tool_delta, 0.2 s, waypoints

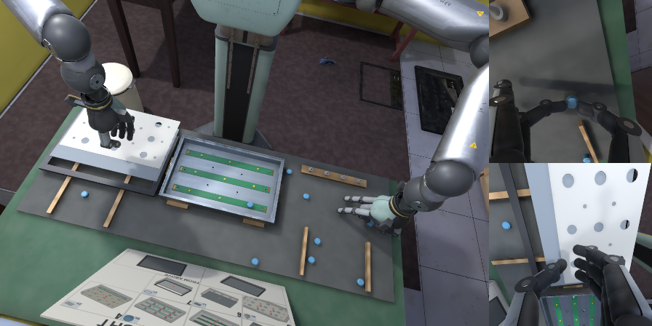R -274 661 410, 0 100 -1, 22 1 98, 10, tips 0 -15 145, 23 13 146, 0 13 146, -23 13 146. L 446 742 217, 1 100 0, 80 -1 -60, 11, tips 0 17 129, 23 -92 138, 0 -12 131, -23 -89 139. Base. Camera 1608, 9 88 47, 99 -11 0

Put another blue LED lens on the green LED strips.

R501500500500500500501t500499501i500501500m500501500r500501500 L497491462501500499489t500497498i500500500m500505497r500506503 B500500500
